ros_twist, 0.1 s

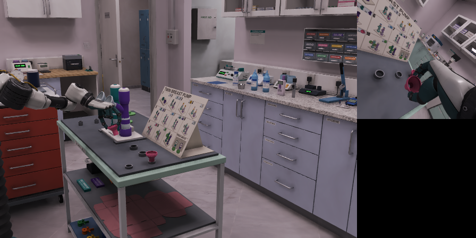R 359 -638 165, 6 -36 -93, 37 -86 36, 45, tips 15 14 124, 24 74 126, 7 75 126, -10 42 56, -22 42 51. Base. Camera -872 -1688 613, 84 48 -26, 49 -87 0

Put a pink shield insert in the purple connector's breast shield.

twist: {linear: {x: 0.084, y: 0.179, z: 0.085}, angular: {x: -0.36, y: -0.46, z: 0.46}}
gripper: {position: 0.030}
thumb: {thumb_x: 0.000, thumb_y: 0.000, thumb_z: 0.000}
index: {index_x: 0.000, index_y: 0.000, index_z: 0.000}
middle: {middle_x: 0.000, middle_y: 0.000, middle_z: 0.000}
ring: {ring_x: 0.000, ring_y: 0.000, ring_z: 0.000}
little: {little_x: 0.000, little_y: 0.000, little_z: 0.000}
cmd_vel: {linear: {x: 0.000, y: 0.000}, angular: {z: 0.00}}
